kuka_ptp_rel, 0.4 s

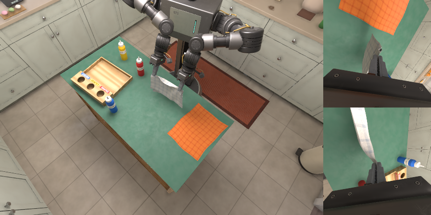R joints 127 -3 -114 107 -66 4 -64, 528 -17 213, 44 -5 -89, 88 -14 45, 3. L joints 122 27 -111 116 -68 -1 79, 556 173 214, 41 -5 -91, 90 -14 42, 3. Torso joints 726. Base. Camera 1132 336 1093, -41 -21 -89, -45 89 1

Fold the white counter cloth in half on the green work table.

R: PTP_REL {A1 -1.08, A2 6.17, A3 -5.49, A4 -6.10, A5 7.59, A6 -6.71, A7 -18.83}
R: GRIP(0.0)
L: PTP_REL {A1 -0.68, A2 -8.33, A3 -0.33, A4 -11.97, A5 -2.24, A6 -0.62, A7 4.50}
L: GRIP(5.5)
SET_torso({t1 1.0})
